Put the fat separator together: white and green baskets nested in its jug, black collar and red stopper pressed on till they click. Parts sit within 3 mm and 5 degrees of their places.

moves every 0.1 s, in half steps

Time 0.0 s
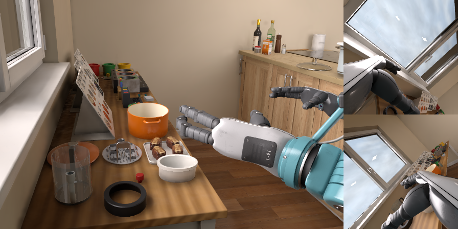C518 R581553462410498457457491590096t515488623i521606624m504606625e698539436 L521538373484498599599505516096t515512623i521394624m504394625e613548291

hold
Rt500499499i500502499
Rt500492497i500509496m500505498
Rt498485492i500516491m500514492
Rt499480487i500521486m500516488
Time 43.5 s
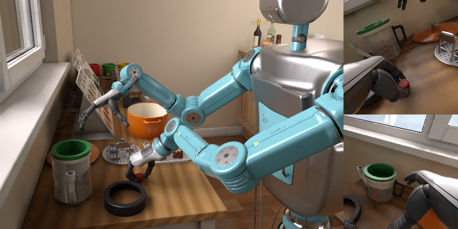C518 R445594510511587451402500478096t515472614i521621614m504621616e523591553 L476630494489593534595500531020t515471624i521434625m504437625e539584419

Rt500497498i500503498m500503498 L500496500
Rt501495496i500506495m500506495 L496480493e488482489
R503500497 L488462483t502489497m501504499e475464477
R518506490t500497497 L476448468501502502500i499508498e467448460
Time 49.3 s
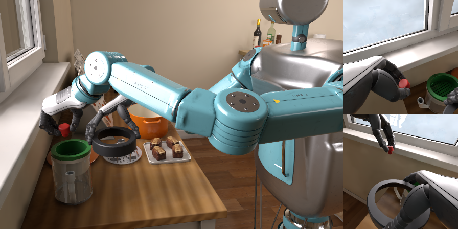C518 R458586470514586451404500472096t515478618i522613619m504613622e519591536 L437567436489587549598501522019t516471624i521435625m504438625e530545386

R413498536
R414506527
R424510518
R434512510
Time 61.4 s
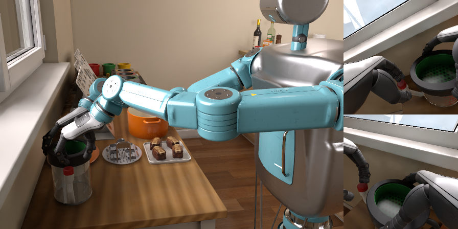C518 R426599475513584448404498474096t519478618i522614619m504613621e509577529 L438593453487597521589502545036t515478625i521428626m504426626e526549411

R500510500
hold
hold
L500502500
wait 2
Rt498527507m500488502
hold
Rt501514505i499490504m500494502 L498500501
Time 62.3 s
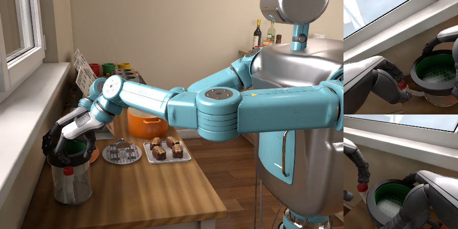C518 R426599475513584448404498474096t519478618i522614619m504613621e509577529 L438593453487597521589502545035t515478625i521428626m504427625e526549410

R502508499t499500500i500500501m501500500 L498494501
Rt497499499i500501499m500501499 L500488500
R500506500t499498499i500501499m500501499 L500488500
Rt500498498i500501498m500502498 L499490498
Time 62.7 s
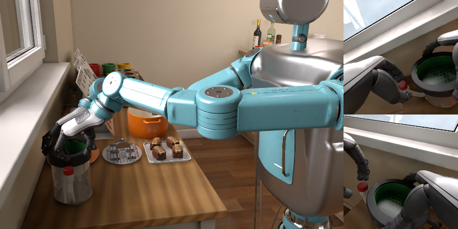C518 R426600475513584448404499474096t520475617i523617618m504615620e509577529 L438591453487597521589502545035t515478625i521428626m504427625e526548410

R500504500t502497498i500502498m500502498 L500492500
R504492501t496492494i499509493m500510492 L508492499
R511472501t494492493i499509493m500510493 L525490500
R529460505t495496495i499506495m500508494 L544488498
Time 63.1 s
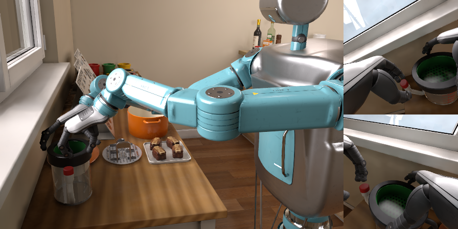C518 R427597476513585448404499473096t517468611i522624612m504623614e509577530 L440589453487597521589502545035t515478625i521428626m504427625e526547407

R552458510t498499499 L559486499e505494446
R575466515t500501501 L573484498e506492443
R591476518 L584480499e510492444
R598484521 L588480497e510492450
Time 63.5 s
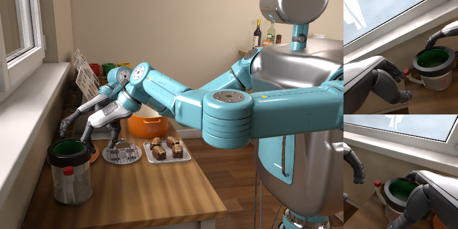C518 R444589479513585448403498474096t516467610i522625610m504626612e515586537 L457585453486597521589503545035t515478625i521428626m504427625e528546395

R596484528 L583480497499500498500
R583484537 L575484498
R561482543 L565486499
R542484543 L552488499
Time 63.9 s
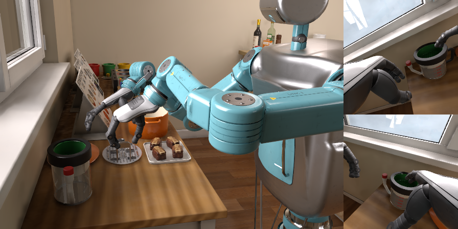C518 R459586487512585448403498474096t516467610i522625610m504626612e523593546 L473581453486597521589503545035t515478625i521428626m504427625e530545387

R524486538 L540490501
R510490528 L525494500
R503496514 L513498500
hold
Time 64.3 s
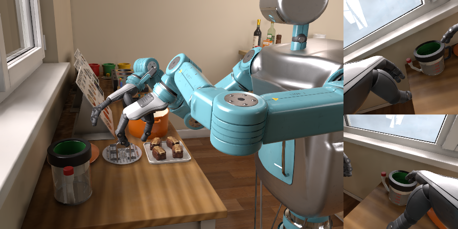C518 R462584492513584448404499474096t516467610i522625610m504626612e525593550 L478580453487597521589502546035t515478625i521428626m504427625e531545385

hold
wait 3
L501500502
hold
hold
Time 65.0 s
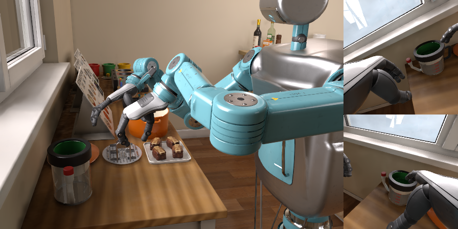C518 R462584492514584448404499473096t516467610i522625610m504626612e525593550 L478580453487597521589502545035t515478625i521428626m504427625e531545386

hold
hold
hold
hold
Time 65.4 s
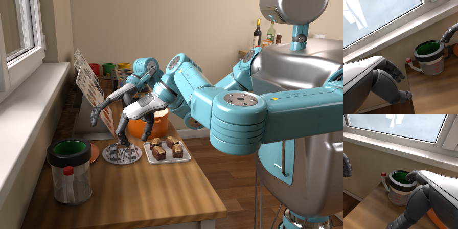C518 R462584492514584448404499473096t516467610i522625610m504626612e525593550 L478580453487597521589502545035t515478625i521428626m504427625e531545386

hold
hold
hold
hold
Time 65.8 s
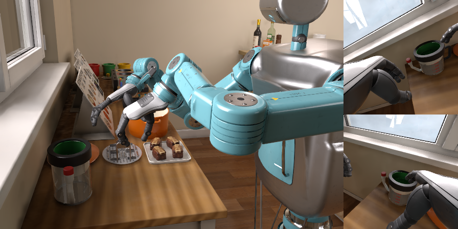C518 R462584492514584448404499473096t516467610i522625610m504626612e525593550 L478580453487597521589502545035t515478625i521428626m504427625e531545386

done
